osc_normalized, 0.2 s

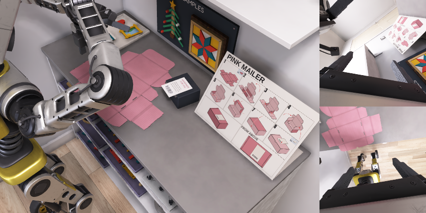R 305 -153 392, 0 0 -100, 0 -100 0, 110. L 451 -106 422, 23 -97 -1, 71 17 -69, 110. Base. Camera -92 -868 1090, 45 46 -77, 71 -70 -1

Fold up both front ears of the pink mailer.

[0.000, 0.000, 0.000, 0.000, 0.000, 0.000, -1.00, 0.130, 0.104, -0.056, -0.292, 0.652, 0.277, -1.00, 0.000, 0.000, 0.000]
